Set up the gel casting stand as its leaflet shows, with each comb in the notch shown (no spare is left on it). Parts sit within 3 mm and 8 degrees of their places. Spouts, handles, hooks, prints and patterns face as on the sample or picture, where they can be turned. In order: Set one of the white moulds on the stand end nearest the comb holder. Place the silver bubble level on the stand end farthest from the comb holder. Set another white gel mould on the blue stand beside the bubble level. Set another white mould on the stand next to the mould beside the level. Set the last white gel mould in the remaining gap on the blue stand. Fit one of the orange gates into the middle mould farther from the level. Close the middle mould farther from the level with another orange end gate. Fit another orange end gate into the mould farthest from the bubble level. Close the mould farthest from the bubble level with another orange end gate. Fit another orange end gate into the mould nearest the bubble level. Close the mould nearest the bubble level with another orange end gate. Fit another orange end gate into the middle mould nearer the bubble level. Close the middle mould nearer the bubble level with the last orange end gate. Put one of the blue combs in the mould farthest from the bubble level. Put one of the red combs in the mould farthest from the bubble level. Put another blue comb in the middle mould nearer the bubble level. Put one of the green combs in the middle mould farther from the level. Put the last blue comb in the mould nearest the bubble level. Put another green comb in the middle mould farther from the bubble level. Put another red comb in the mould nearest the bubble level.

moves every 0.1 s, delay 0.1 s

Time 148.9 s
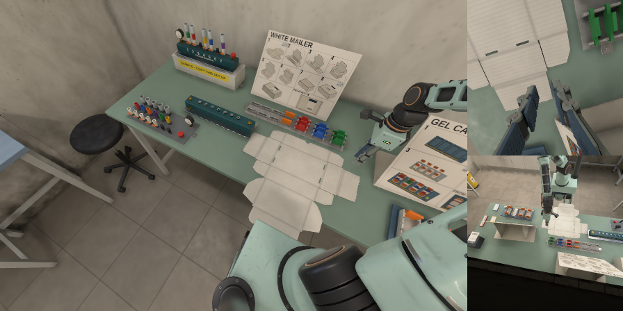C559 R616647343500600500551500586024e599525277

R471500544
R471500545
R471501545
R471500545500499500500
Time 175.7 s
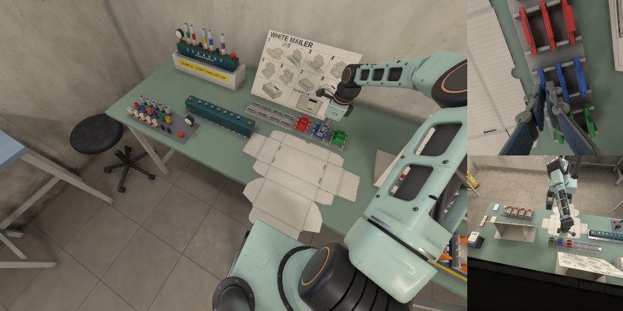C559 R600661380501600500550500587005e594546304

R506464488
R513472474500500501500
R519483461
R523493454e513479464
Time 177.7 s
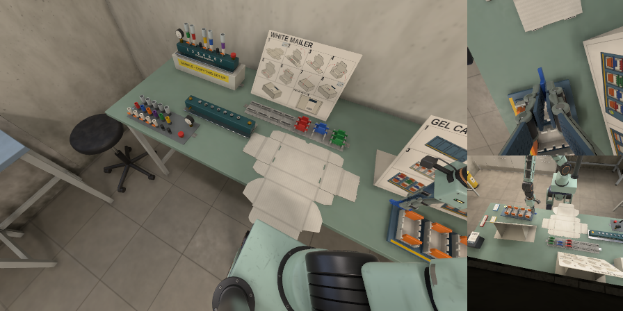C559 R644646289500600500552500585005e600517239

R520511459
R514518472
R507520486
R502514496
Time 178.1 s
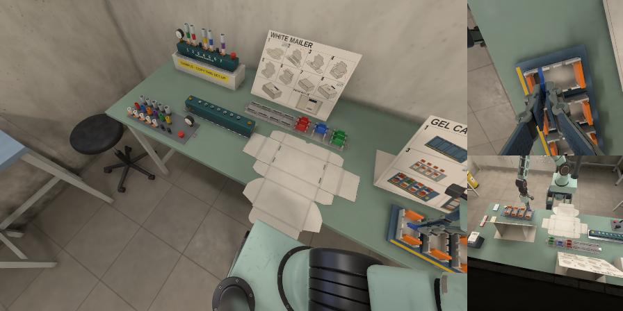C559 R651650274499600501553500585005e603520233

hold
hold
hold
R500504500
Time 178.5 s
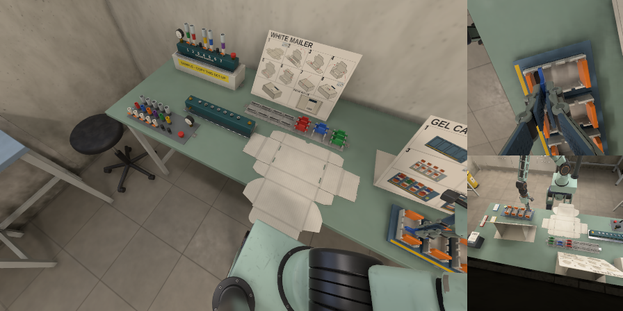C559 R652654273500600500553500585005e605521233

R499508500
R499509500
R500508501
R500509501
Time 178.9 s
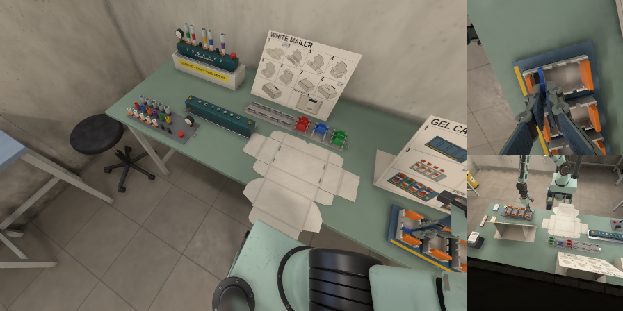C559 R651656273500600500553500585005e606523234

R500509500
hold
R500501500
hold
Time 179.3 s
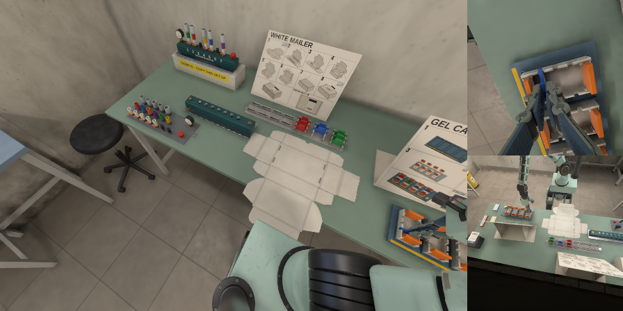C559 R651659273500600500553500585005e608524234

hold
R500501500500500500510
R500501500500500500504
R500495500
R500484500
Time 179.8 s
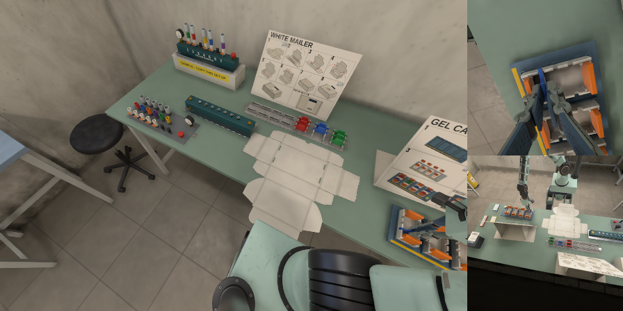C559 R651660273500600500553500585010e608524235

R497474505500500500505
R491470516
R483475528
R476487539500499500500
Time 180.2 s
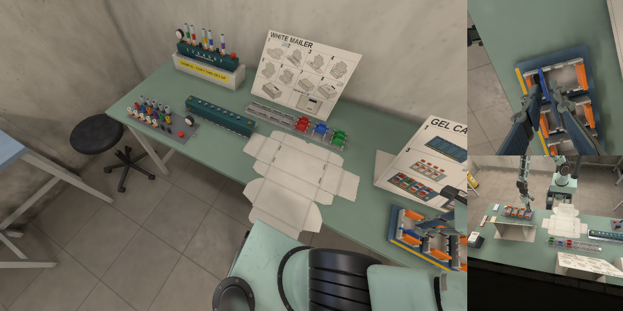C559 R650650276500600500553500585015e602519235

R474497544
R473500546
R472500547
R473500545
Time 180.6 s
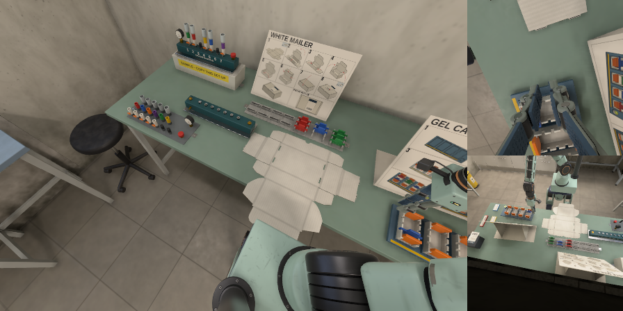C559 R637647297501600500552500585015e599516248

R472500546500499501500e501505524
R472500547e502506525
R473500547
R473501545
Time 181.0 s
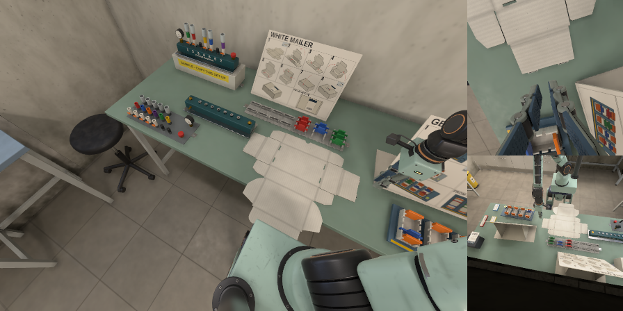C559 R626646315500600500551500586015e599518257

R472501546501499500500
R473500545
R473500546
R473500546
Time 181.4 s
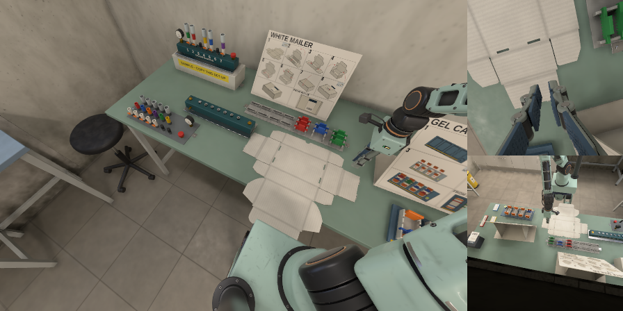C559 R614647335500600500551500586015e598521270

R473500546500499500500
R473500546
R473501546
R473501546
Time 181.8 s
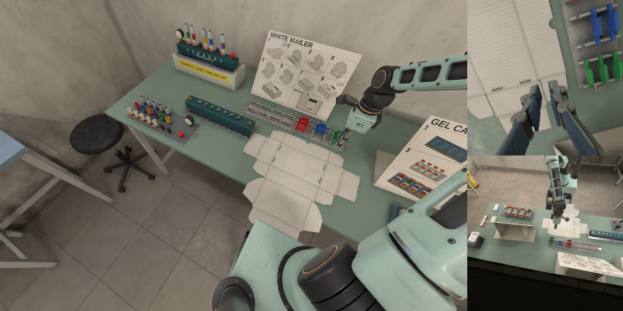C559 R602646356500600499550501587015e595527285

R473500545
R472500547501499499500
R473504545e487524531
R475510542
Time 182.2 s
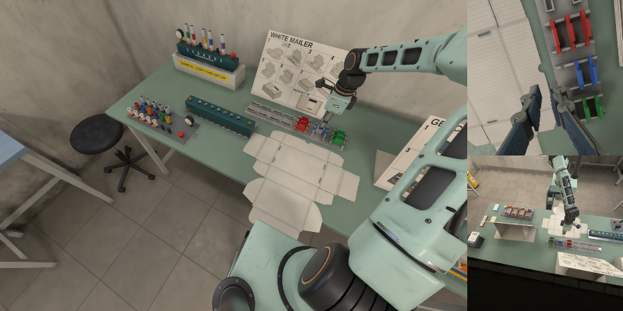C559 R589647379500600499549500587015e588538303

R481517533
R489522519
R496518506
R500508501
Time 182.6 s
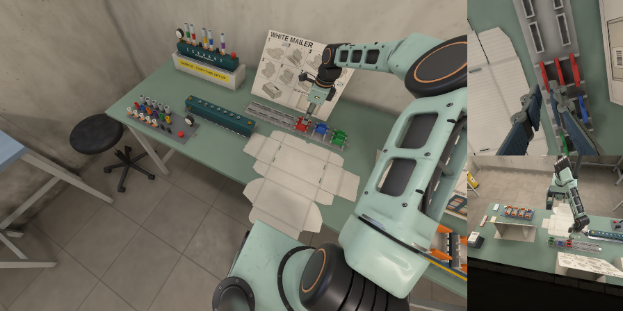C559 R582653390500600499549501587015e585547311

hold
R500500500
hold
R500503499
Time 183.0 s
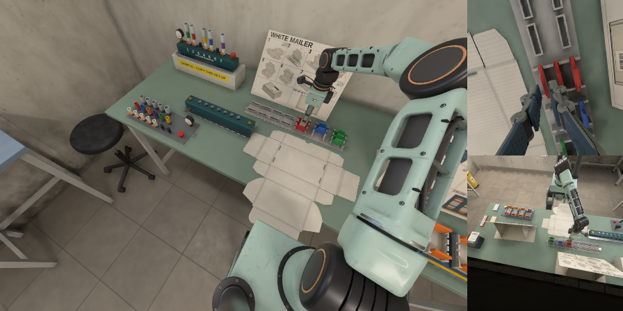C559 R581655391500600500549500587015e585548312

R500507499
R500512499500501500500
R499514499
R499513499
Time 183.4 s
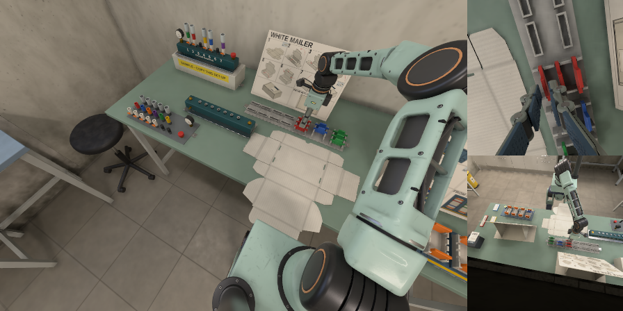C559 R581659390500600500550500587015e585549312

R500507500
hold
hold
R500500500500500500485
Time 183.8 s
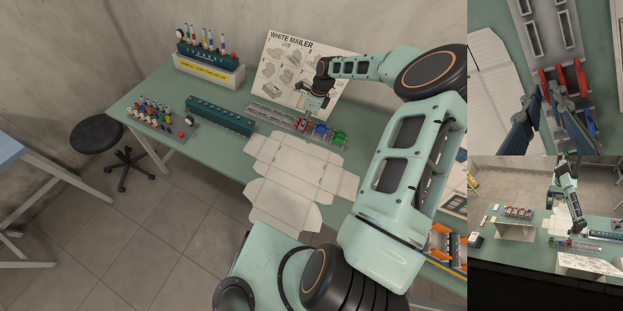C559 R581662390500600500550500587015e585550313

hold
hold
hold
hold
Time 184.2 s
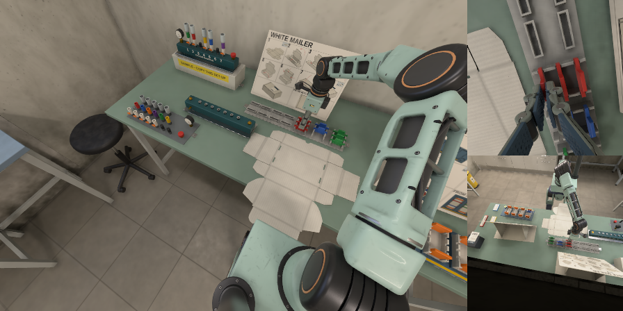C559 R581662390500600500550500587005e585550313

hold
R500490500
R500479499
R503468495
R508465489
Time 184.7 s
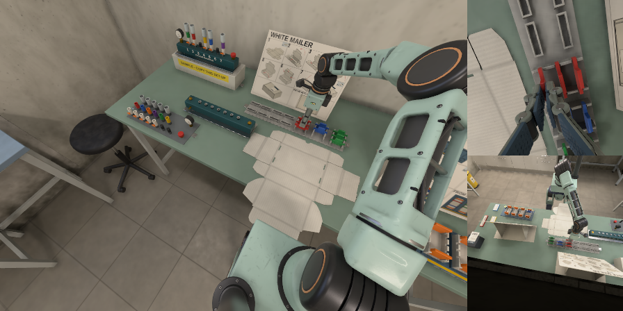C559 R581656390500600500550500587005e585545310

R518472476
R526484464
R530493458
R531497456499501501500e519481467
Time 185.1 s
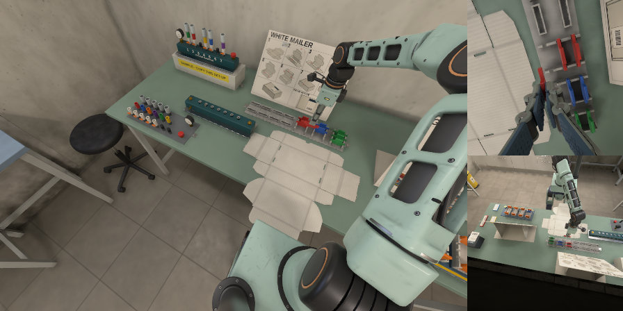C559 R588646380501600501550499587005e588536302

R531500456e518484468
R531500457e514485469
R530500458e511487469
R530500457
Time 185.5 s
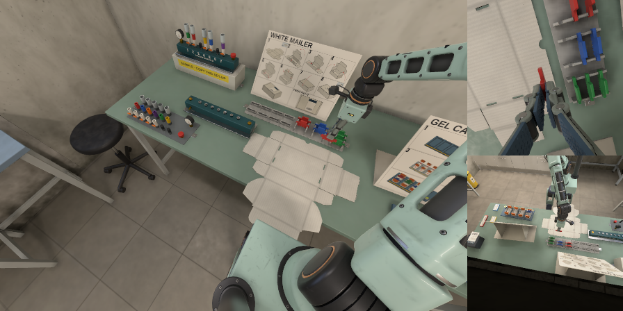C559 R603646359500600500551500586005e596527284

R531500457
R532499457500501500500
R531500457
R531500456
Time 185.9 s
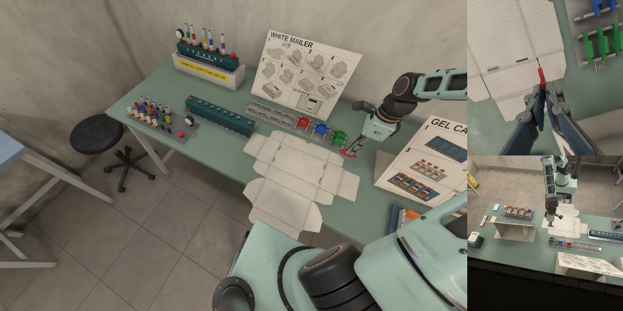C559 R617645340500600501551499586005e599522270

R530500457
R530500457
R530500458
R531500458
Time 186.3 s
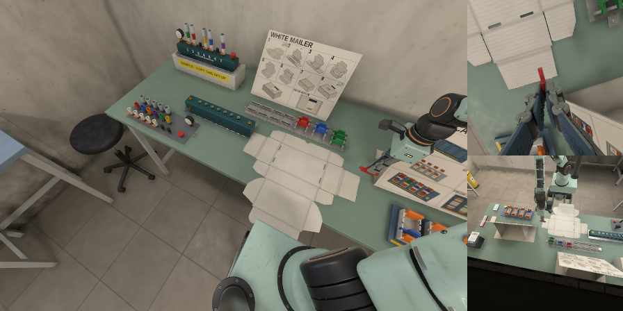C559 R630645321500600501551500586005e601520258

R532500457
R530500458500501500500
R531500457e507502472
R531501457
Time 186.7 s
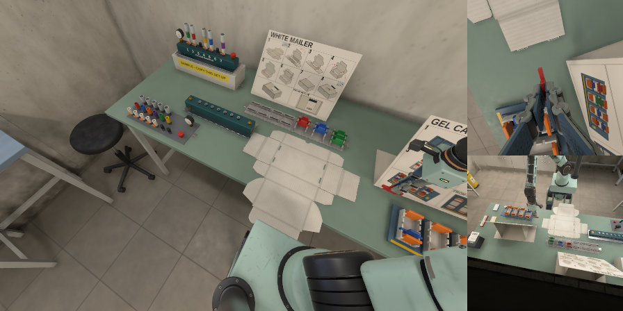C559 R644645302500600501552500585005e604520246

R529506459
R526511463
R518517475
R509520488
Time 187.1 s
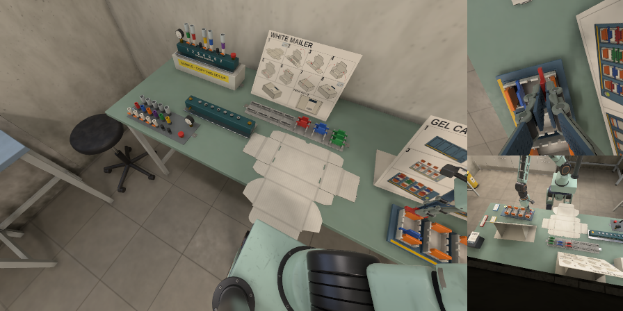C559 R655648286500600501552500585005e607523239

R503514497
hold
hold
hold
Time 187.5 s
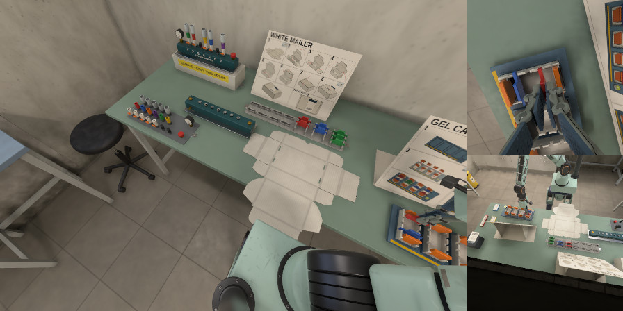C559 R658654283500600500552500585005e609526238

R499504500
R499508500
R500509500
R500508500500501500500
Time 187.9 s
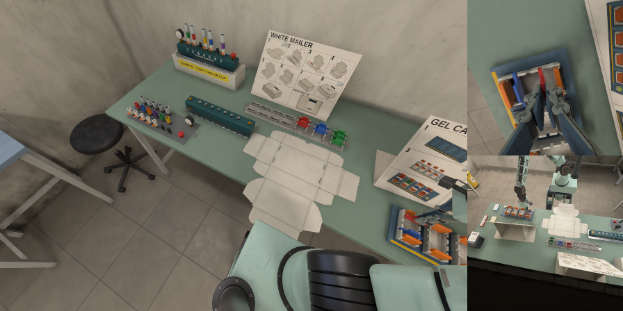C559 R657655283500600500552500585005e610526239

R500509500
R500509500
R500506500
hold
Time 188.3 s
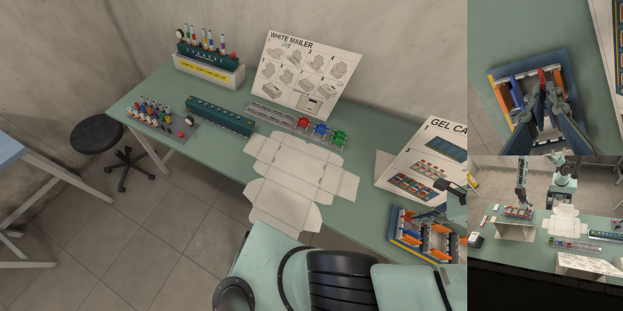C559 R657659283500600500553500585005e612528239

hold
R500500500
hold
hold
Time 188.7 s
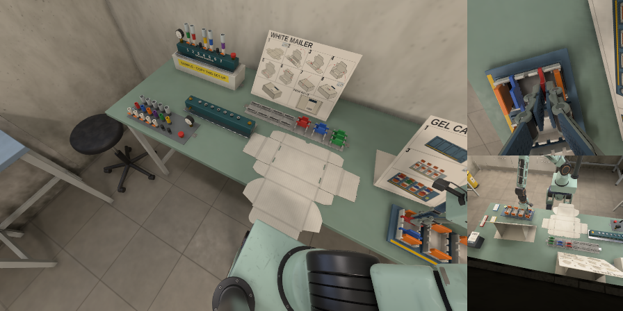C559 R657659283500600500553500585005e612528240

hold
R500500500500500500510
R500500500500500500504
R500496500
R500486500
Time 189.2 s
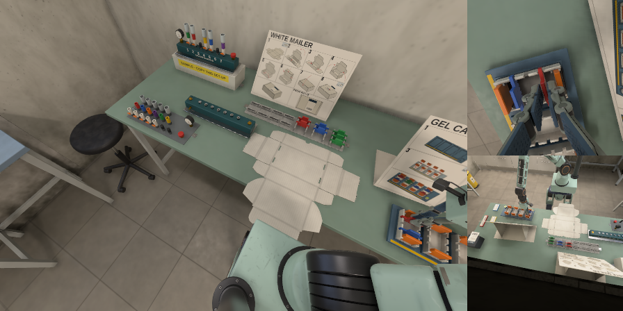C559 R657659283500600500553500585010e612528239

R497477504500500500505
R490472514
R482474526
R475485537500499501500
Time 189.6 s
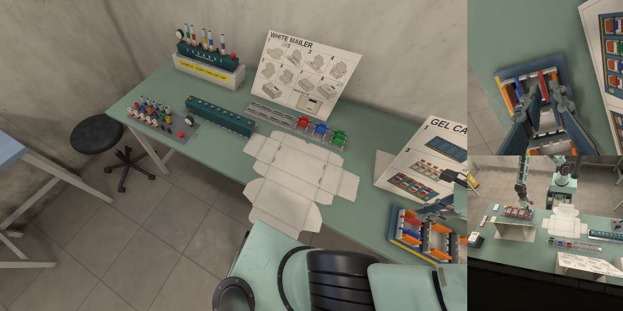C559 R653648289501600500553499585015e606522241

R471496543
R470500545499499500500
R470500547
R471500547
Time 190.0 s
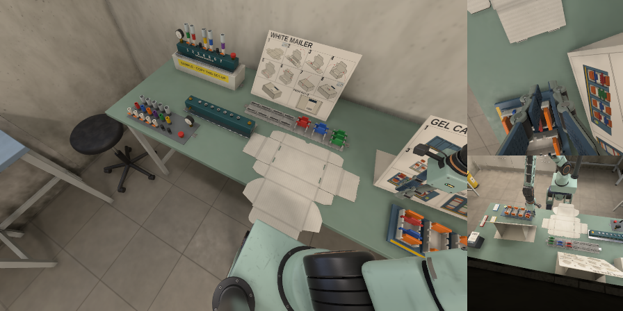C559 R640646309500600499551500586015e603520253

R473500547
R473500548501499500500
R474501548
R475501548
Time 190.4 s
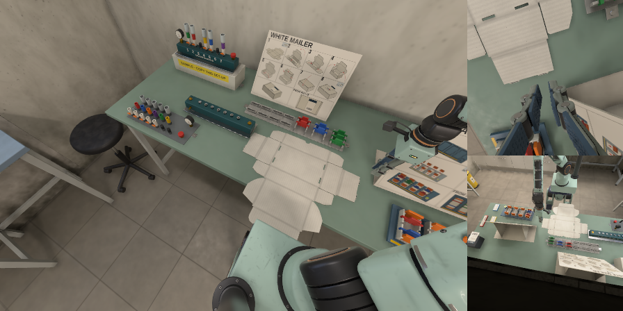C559 R630647327500600500551500586015e602522263

R477500549500499500500e500513529
R476500551
R477500551501499500500
R478500550501499500500
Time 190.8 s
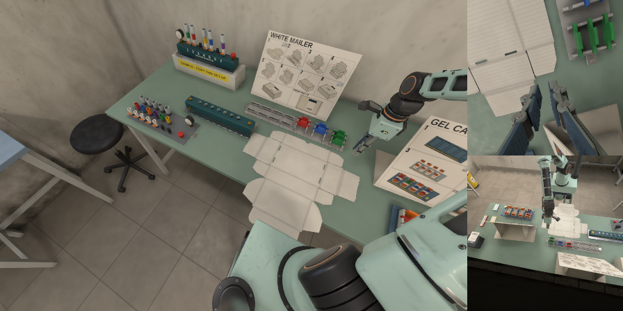C559 R618647352500600500550500587015e601529281

R478500550
R478501550
R478503550501499500500
R479508549
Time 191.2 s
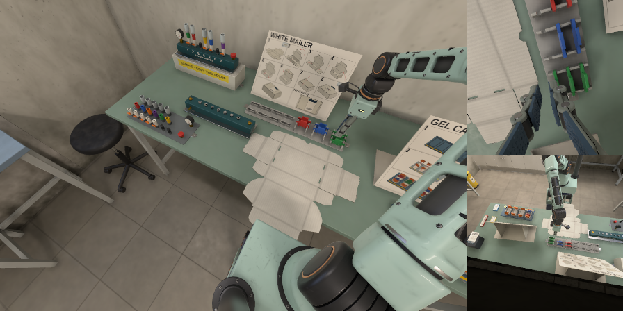C559 R608647374499600500549501587015e597539296

R483515540500499499500
R489521524
R495521510
R500511502
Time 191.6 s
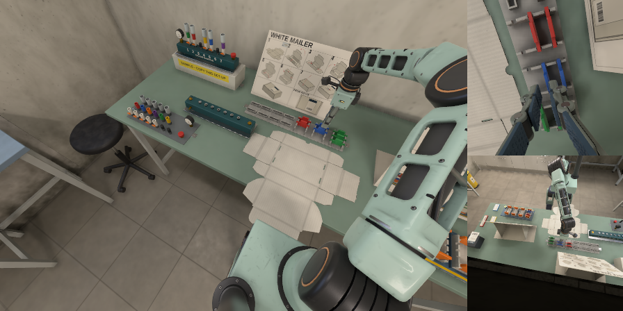C559 R603654385500600499549501587015e593548306

hold
hold
R500500500
R500502500
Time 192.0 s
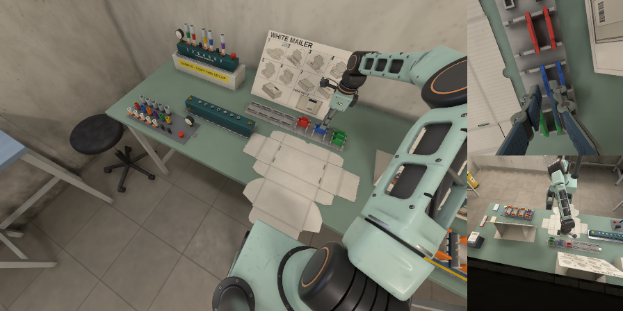C559 R603655386500600500549500587015e593549307

R501506500501501500500
R501511500
R501514500500501500500
R500513500
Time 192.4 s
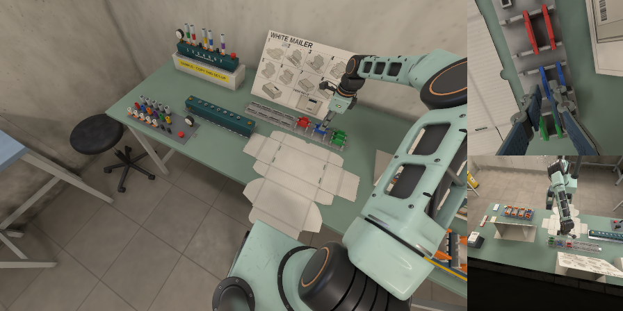C559 R603659386500600500549500587015e594550307

R500508500
R500503500
hold
R500500500500500500485
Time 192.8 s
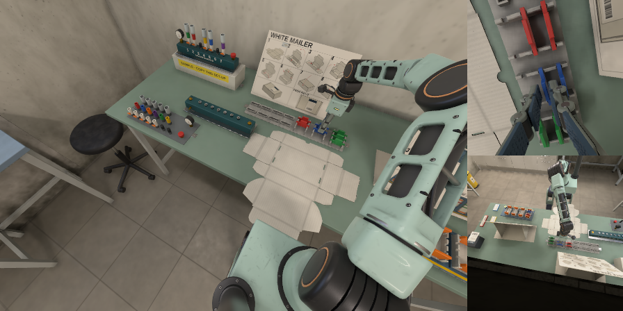C559 R603662386500600500550500587015e594553308

R500500500
hold
hold
hold
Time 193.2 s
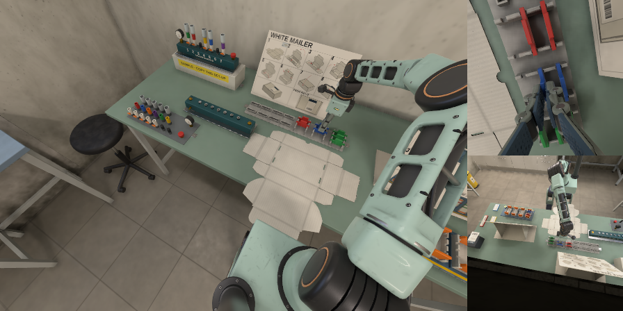C559 R603662386500600500550500587005e594553308

hold
R500490500
R500479499
R502468494
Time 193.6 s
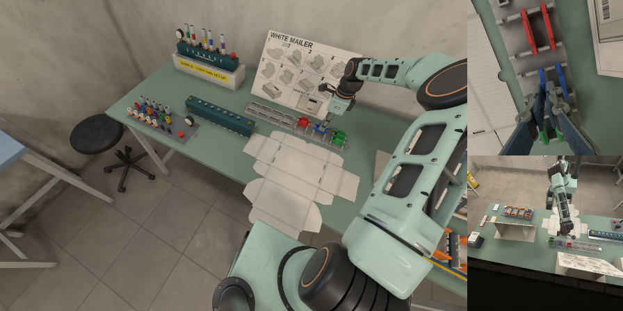C559 R603659386500600500550500587005e594552308

R506464487
R514471473e510474473
R520484460
R524494452
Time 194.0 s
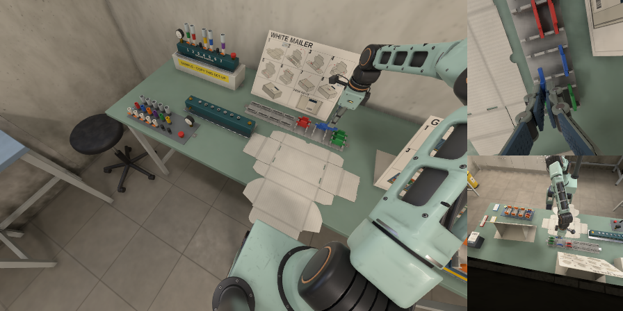C559 R609646375501600500550499587005e597538296

R523498452500501501500
R523500453
R523500453
R523500452
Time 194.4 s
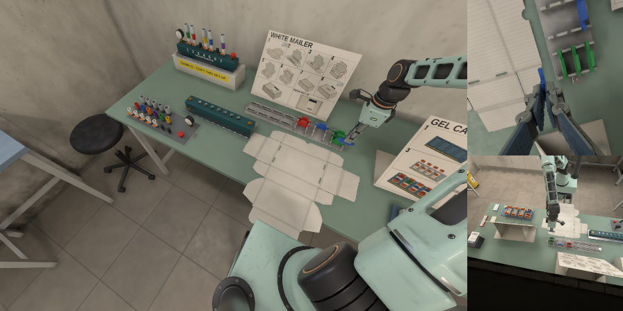C559 R618645357500600501550499586005e600531285

R524500451
R525500453
R526500454499501501500
R527500454
